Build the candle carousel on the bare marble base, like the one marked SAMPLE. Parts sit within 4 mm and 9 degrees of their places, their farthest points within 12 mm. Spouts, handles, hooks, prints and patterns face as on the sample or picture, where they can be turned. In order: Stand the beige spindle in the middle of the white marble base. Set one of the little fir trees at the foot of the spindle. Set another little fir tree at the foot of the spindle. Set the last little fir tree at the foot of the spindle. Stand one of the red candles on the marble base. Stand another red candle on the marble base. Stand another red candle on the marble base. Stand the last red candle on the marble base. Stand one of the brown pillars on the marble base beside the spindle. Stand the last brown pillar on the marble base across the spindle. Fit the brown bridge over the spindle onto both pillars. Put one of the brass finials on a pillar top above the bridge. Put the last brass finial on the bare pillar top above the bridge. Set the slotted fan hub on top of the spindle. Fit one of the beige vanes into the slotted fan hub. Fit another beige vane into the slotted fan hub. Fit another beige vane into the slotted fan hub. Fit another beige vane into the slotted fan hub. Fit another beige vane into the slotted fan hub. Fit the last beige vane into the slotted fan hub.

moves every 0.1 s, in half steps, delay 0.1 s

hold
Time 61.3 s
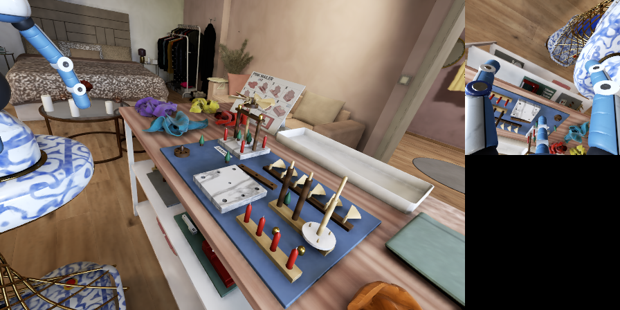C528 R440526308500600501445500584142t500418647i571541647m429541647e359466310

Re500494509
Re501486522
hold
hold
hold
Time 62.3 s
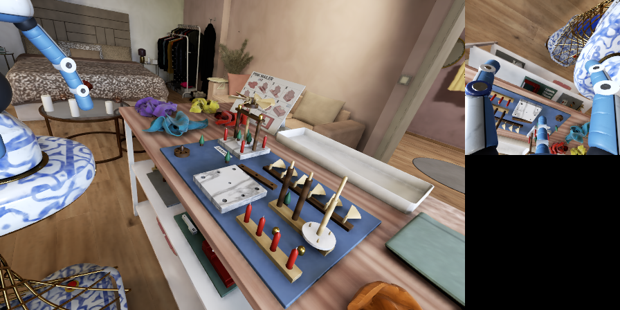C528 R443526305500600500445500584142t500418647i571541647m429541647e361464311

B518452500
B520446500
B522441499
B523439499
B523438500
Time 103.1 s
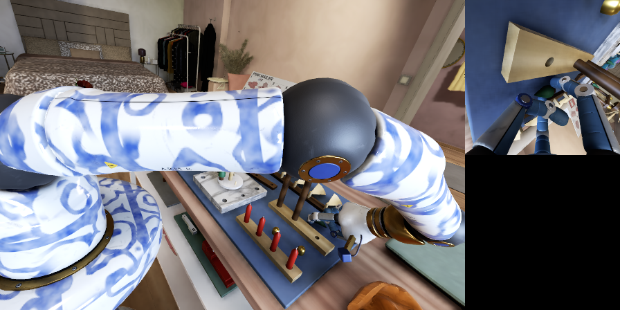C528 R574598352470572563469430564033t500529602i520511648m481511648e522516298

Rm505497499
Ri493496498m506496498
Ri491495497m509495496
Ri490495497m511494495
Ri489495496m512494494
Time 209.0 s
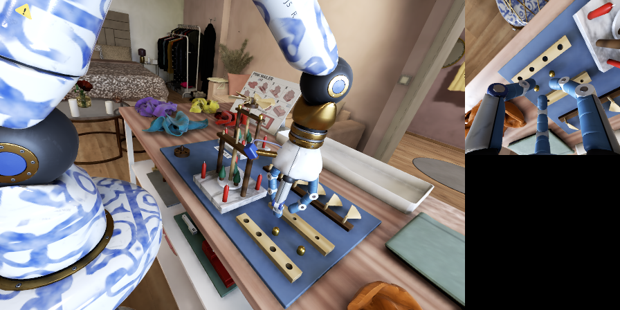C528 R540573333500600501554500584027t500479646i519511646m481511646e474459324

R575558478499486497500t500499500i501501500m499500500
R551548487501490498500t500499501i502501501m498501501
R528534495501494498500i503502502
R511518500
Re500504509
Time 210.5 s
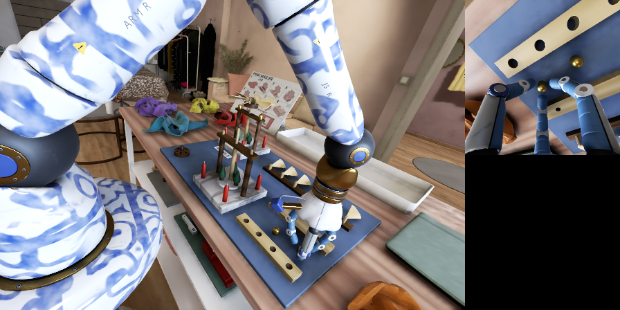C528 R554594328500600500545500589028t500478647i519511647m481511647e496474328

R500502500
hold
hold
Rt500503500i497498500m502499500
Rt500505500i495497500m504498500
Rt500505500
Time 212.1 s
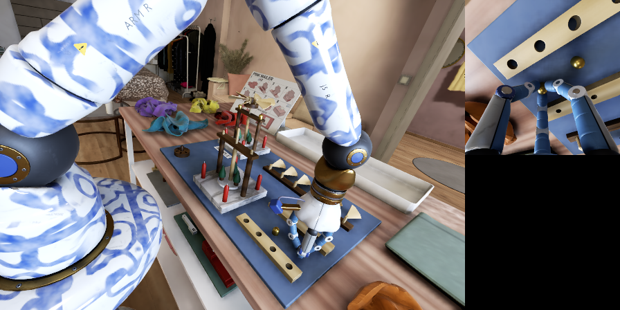C528 R554595328501600499545500589011t500487646i511507646m488507646e496474328

R500492500i485491491
R501482503
R502460520
R499440543
R495430567
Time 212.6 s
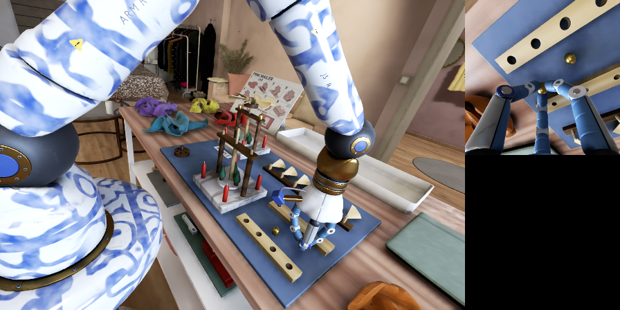C528 R554589331501600499545500589011t500487646i511507646m488507646e494473329

R490430583
R483432589
R478434591
R470436589
R462436588500500500500
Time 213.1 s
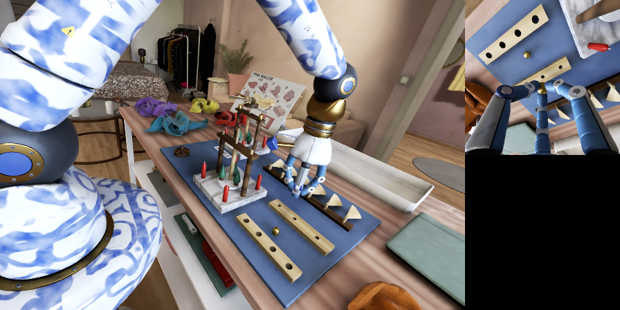C528 R550571354501600499545500589011t500487646i511507646m488507646e483467334

R454438585
R447440582
R440442577500500500500
R433444573
R427448568
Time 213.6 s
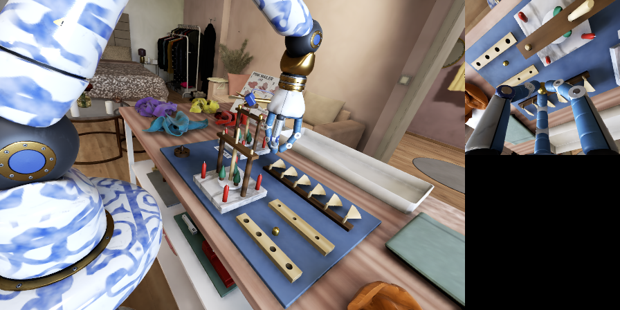C528 R537554376502600499545500589011t500487646i511507646m488507646e472462338

R420452563500500500500
R412460558
R406472551
R411496540500498500500
R423518527
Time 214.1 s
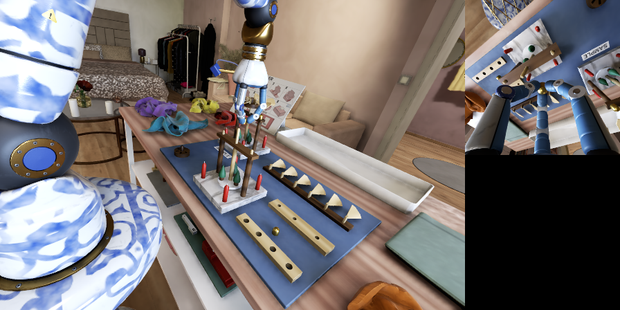C528 R514544392502600499545499589011t500487646i511507646m488507646e460458336

R451528513
R479528504
R496518500
hold
hold
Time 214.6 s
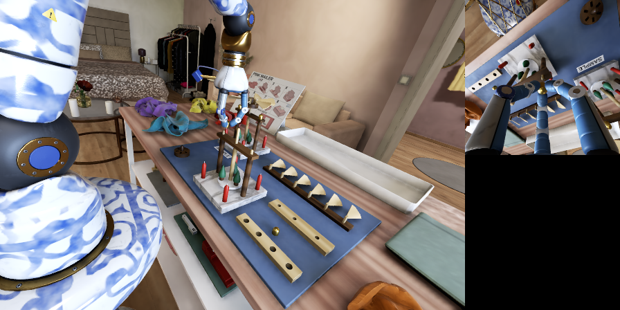C528 R505550395502600499544500590011t500487646i511507646m488507646e457457336

hold
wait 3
R496504500501502498500
R490508502500502496500i485490491
R491512500
R497514501
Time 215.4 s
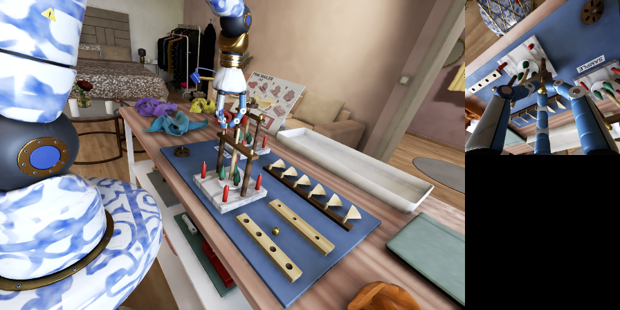C528 R504551395504600499545499589011t500487646i511507646m488507646e456457336

R500514500
R500514500
R498512499
R500512500
R500518500
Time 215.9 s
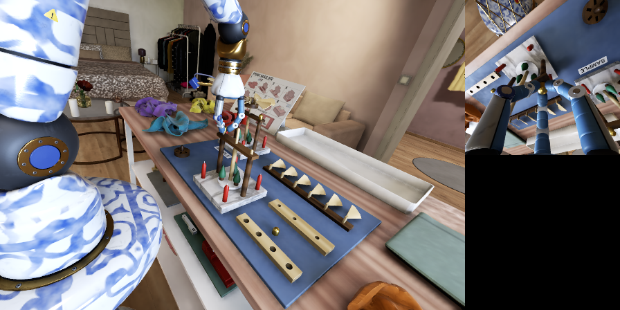C528 R504555395504600499545499589011t500487646i511506646m488507646e457457337

R500524500
R500520500
R500512500
R500506500
R500502500
R500500500
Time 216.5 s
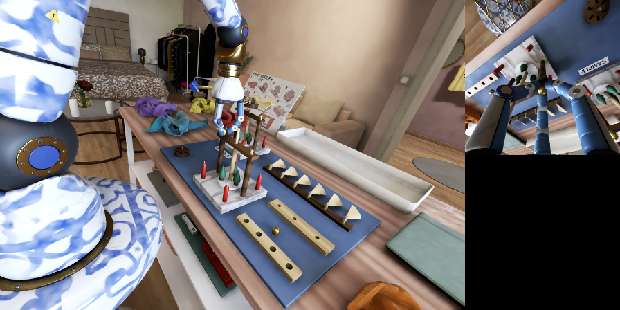C528 R504557395504600500545498589010t500487646i511506646m488507645e457458338

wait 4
Rt500506497i491495495m508496496
R500500500t500501500i499500500m501500500
Rt500499500i501500500m499500500
R500500500t500499500i501501500m499501500
Rt500498499i502501499m498501499
Rt500497500i502501500m498501500
Rt500493500i506504500m494503500
Rt500495500m495503500
Rm497502501
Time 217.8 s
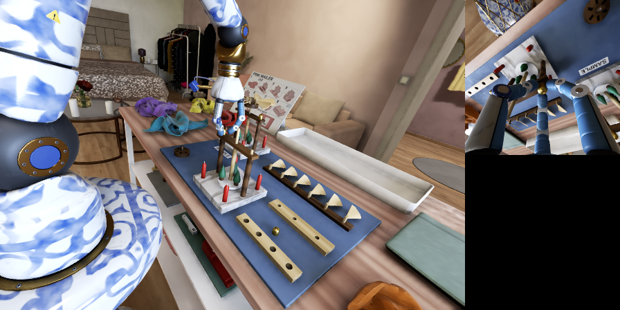C528 R504557395504600499545499589019t500482646i515508646m485509646e457458338

Rt500499500m499501501
R500498500
R500488500
R503474499
R517454496500496500500
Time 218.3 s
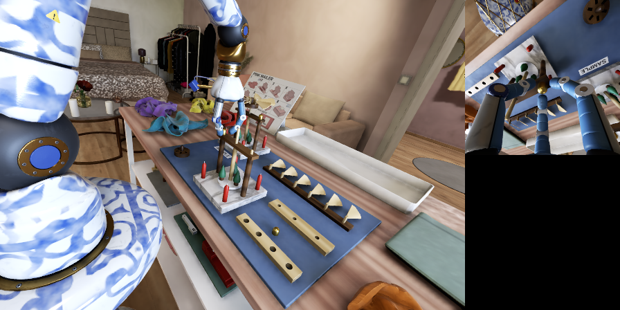C528 R504556395504600499545499589028t500479646i519511647m481511647e457457338

R539444491500492500500
R570458480499488502500
R592480468499484502500e530510511
R601506453499482502500
R594522440500480500500
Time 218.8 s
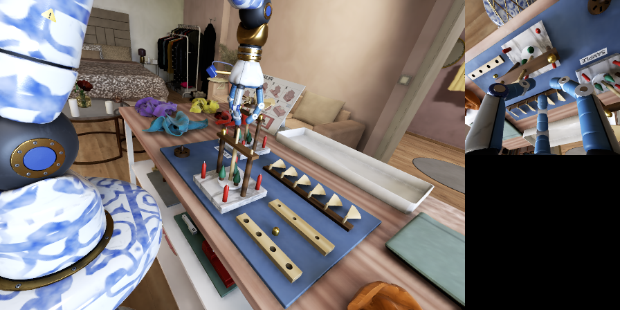C528 R517545391503600499537499593028t500478646i519511647m481511647e461458337

R583534429502480501500
R571542422502480501500
R558550416500480500500
R545554413500480500500
R531560409500480500500
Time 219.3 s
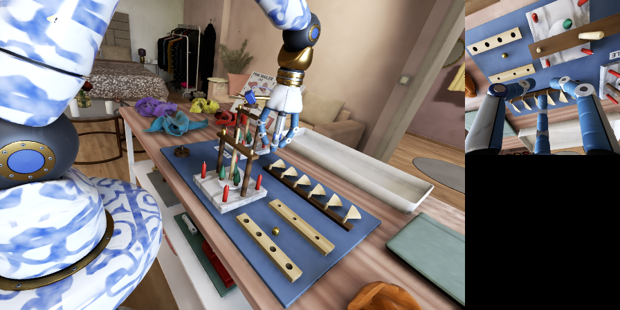C528 R538555372502600500519499598028t500478646i519511647m481511647e471461335

R523564407500480500500
R512568412500482500500
R504572417499482502500
R498574434500484500500
R495570452500488500500
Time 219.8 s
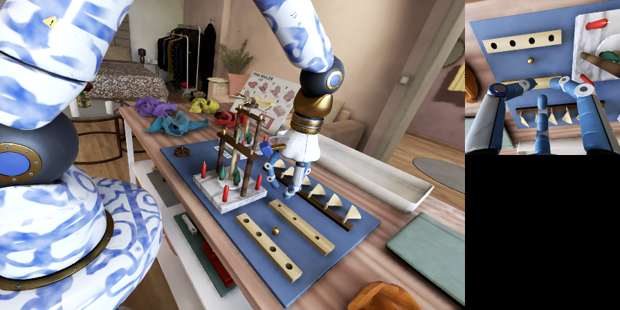C528 R543573348501600501502499600028t500478646i519511647m481511647e479463329

R496552474498492499500
R497534488498496499500
R497516497500498500500
R500506500
hold
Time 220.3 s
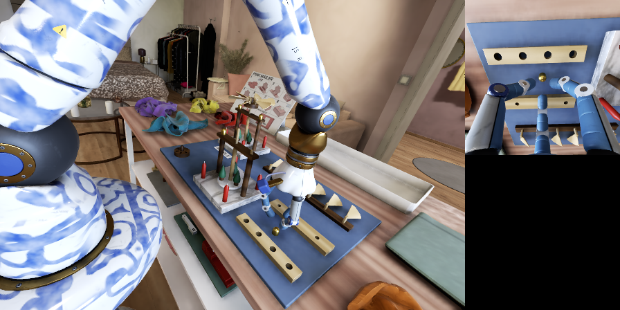C528 R542585341500600501495499600028t500478646i519511647m481511647e484466329

hold
R500498500
hold
hold
R500510500
R498522499498500499500
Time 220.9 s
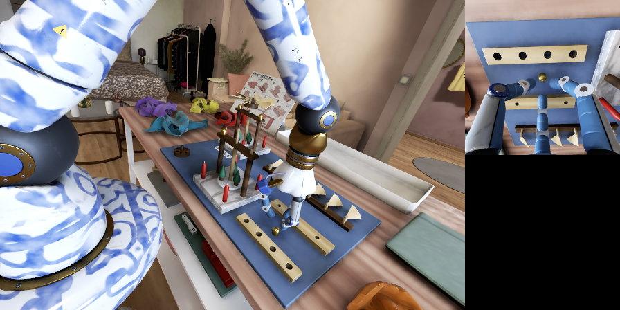C528 R542585341501600501495499600028t500478646i519511647m481511647e485466329

R497538501
R499544502
R500534500
R500520500
hold
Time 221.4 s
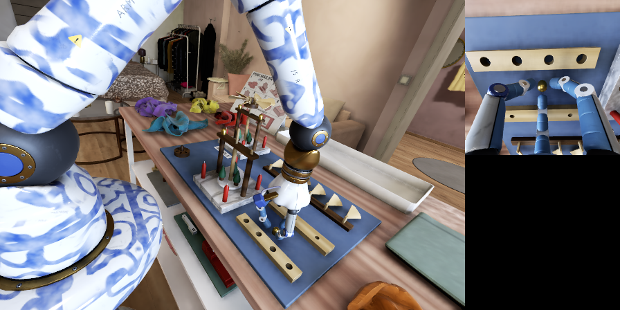C528 R542594341501600500495500600028t500478646i519511647m481511647e489469331

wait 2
Rt500502500i498499500m503498500
Rt500504500i496498500m504497500
Rm505497500
Rt500504500i496498500m505497500
Rt500504501i496497500m505497500
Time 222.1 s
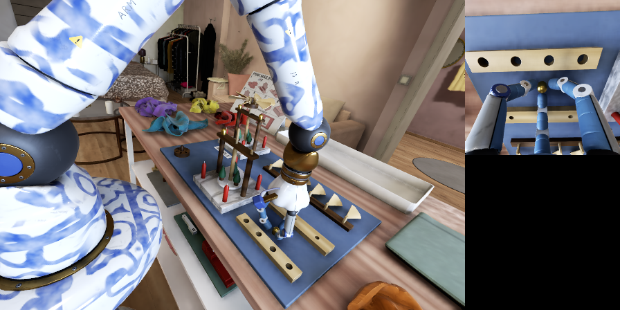C528 R542595341501600500495500600021t500482646i517510647m485509647e490470331

Rt500504501i496497500m505497500
Rt500505500i496497500m505497500
Rt500503499i497499499m504498498
Rt500507496i491495495m510494494
Rt500512493i485492490m515491489
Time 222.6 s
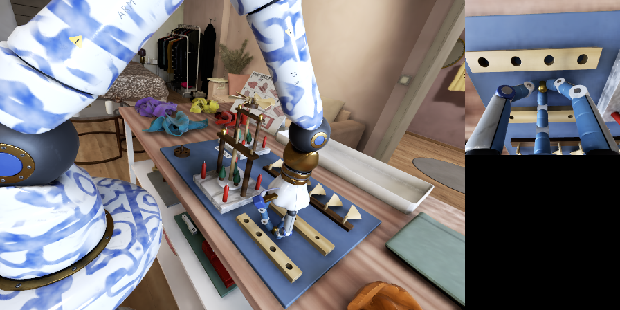C528 R542595341501600500495500600013t500485648i514508648m489507648e490470331

Rt500513493i483491490m517490489
hold
Rm515490491
hold
Ri485491491
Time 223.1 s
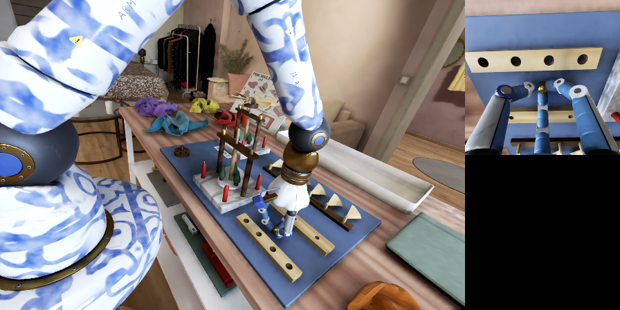C528 R542595341501600500495500600011t500486646i512507646m490506646e490470331

hold
R500492500
R500480500
R497450507e468478499
R494420515e450466496
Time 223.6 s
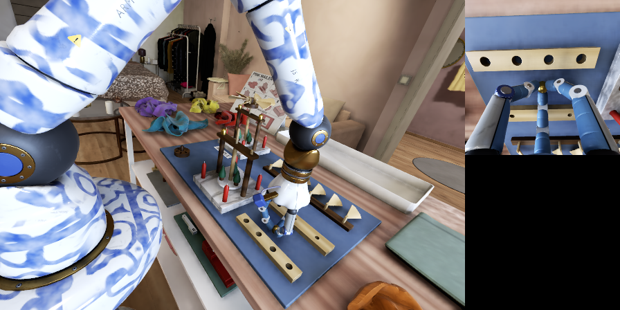C528 R542593341501600500495500600011t500486646i513507646m490506646e489469330

R486402527e440462492
R480396535499498502500
R477396542
R475400548499500502500
R470404554
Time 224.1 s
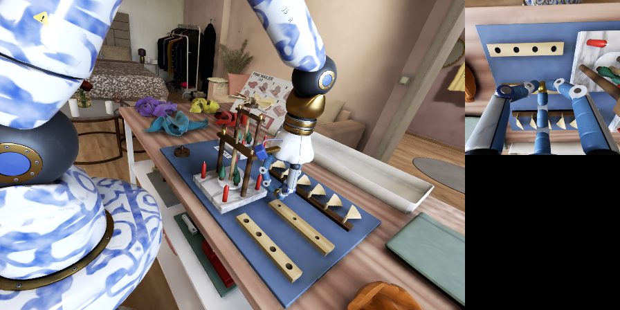C528 R538568349501600500494500600011t500486646i513507646m490506646e473460328

R463414560m514489490
R454438565498500504500
R452464566
R462490551
R476506531502500501500
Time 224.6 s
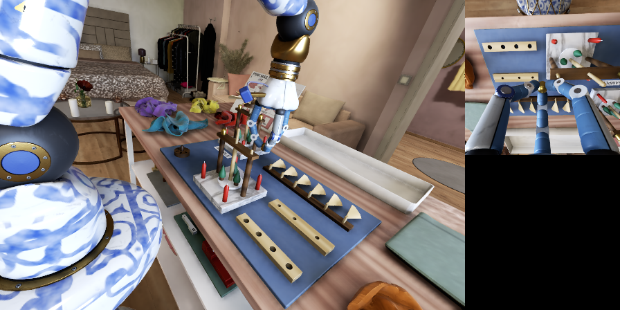C528 R528549365500600499494501600011t500486646i512507646m490506646e463456327

R488508512
R496502505
hold
hold
hold
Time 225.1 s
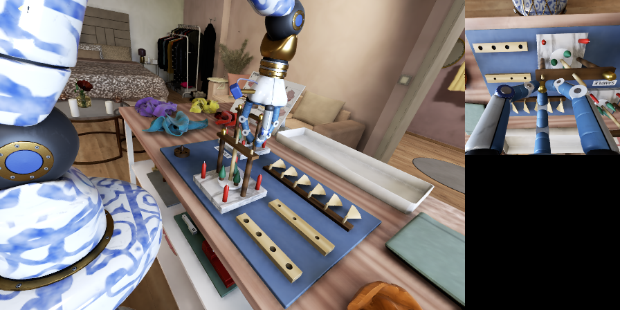C528 R524550369499600500494500600011t500486646i512507646m490506646e462456328

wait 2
R494504498
R491508496
R493512497
R496514498499500502500
R498514499
